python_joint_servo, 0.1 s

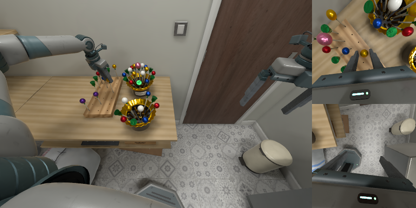R joints 123 53 -108 118 111 -89 62, 504 -280 326, 0 0 -100, 0 -100 0, 128. L joints 109 62 -121 84 99 -65 3, 666 522 163, 20 -5 -98, -26 -97 0, 43. Torso joints 770. Base. Camera 131 23 643, 64 19 -75, 28 -96 0
right.servo_j([2.150, 0.927, -1.888, 2.063, 1.938, -1.547, 1.078])
right.gripper.move(0.128)
left.servo_j([1.898, 1.090, -2.116, 1.466, 1.736, -1.126, 0.061])
left.gripper.move(0.043)
torso.move(0.770)
base.move(0.000, 0.000, 0.000)

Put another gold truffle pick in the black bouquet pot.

left.servo_j([1.896, 1.088, -2.115, 1.464, 1.738, -1.126, 0.060])
left.gripper.move(0.040)
